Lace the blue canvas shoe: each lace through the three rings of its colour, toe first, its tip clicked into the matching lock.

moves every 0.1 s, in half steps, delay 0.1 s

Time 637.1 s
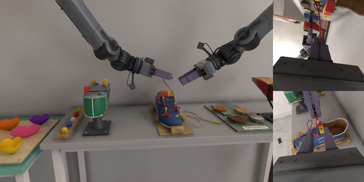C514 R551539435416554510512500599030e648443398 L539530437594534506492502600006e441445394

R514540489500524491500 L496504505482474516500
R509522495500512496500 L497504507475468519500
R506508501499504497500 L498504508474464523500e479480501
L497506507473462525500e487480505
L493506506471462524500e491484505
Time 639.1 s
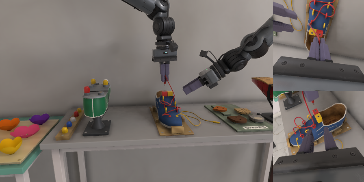C514 R553545434421558519524500597030e649446394 L533535438502600501401502489006e470439409

L498518504
L498516504
hold
hold
hold
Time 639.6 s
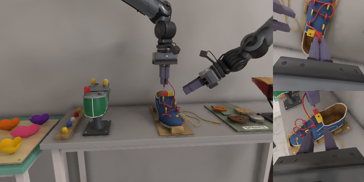C514 R553545434421558519524500597030e649446394 L532538439500600499401500486006e473440408

L503508499
L501514498498500499500
L501512498
L499510502
L500508500
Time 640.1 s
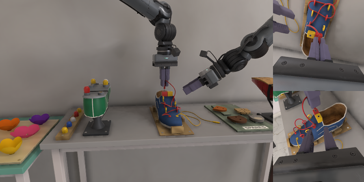C514 R553545434421558519524500597030e649446394 L533541439500600499401500486006e474441408

L500508500
L500510500
L498512499
L498516499
L500520500
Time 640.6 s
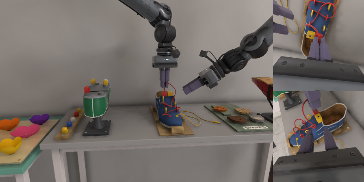C514 R553545434421558519524500597030e649446394 L532542439500600498401500486006e475441408

R501500498 L501522498
L502526496
L501528494
L502528492
hold
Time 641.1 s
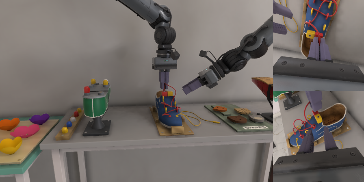C514 R553545434421558519524500597030e649446394 L532544440500600499401500486006e476442407

hold
hold
R501504503500498504500 L502514492
R503508508501494512500 L502510496
R503512517502488519500 L501502498
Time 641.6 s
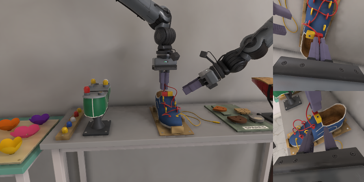C514 R553546435418554518521501598030e648447394 L532544440500600499401500486006e476442407

R503516526504482524500 L501494503
R504516530505480527500 L501488507
R503516528503482526500 L500484509
R503512521501486521500
R504508511502490514500
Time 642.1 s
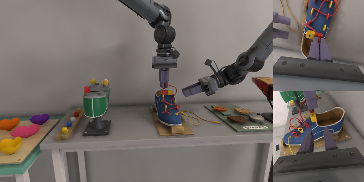C514 R554550442406533504505501600030e631458394 L532542441500600499401500486006e475441408

hold
R501502503
hold
hold
L500500500
L501504498
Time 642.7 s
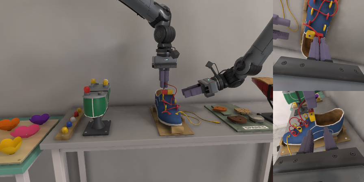C514 R554550443405531503503500600030e628460393 L532542441500600499401500486006e476441408

L500508496
L500508496502500501500
L499506497508500502500
L501504498513500501500e483500499
L504504497517500501500
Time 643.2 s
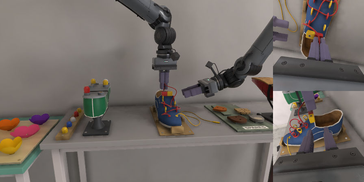C514 R554551443405531503503500600030e628460393 L532544440499600503401499486006e474442407

L504504497520500500500
L504504497520498500500
L504504497520498500500
L504504495520500500500
L506504496519500502500
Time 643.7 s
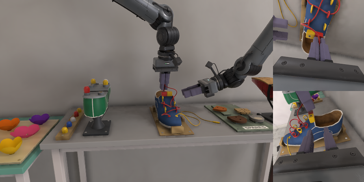C514 R554551443405531503503500600030e628460393 L532544439497598522401500485006e469443406

L504504497517500501500e491516487
L504504497513500500500
hold
hold
L505504498
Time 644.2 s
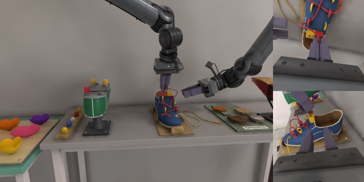C514 R554551443405531503503500600030e628460393 L532544439495594533401500485006e467445404

hold
hold
L505502498
L505500498500500500510
L503500499500500500506
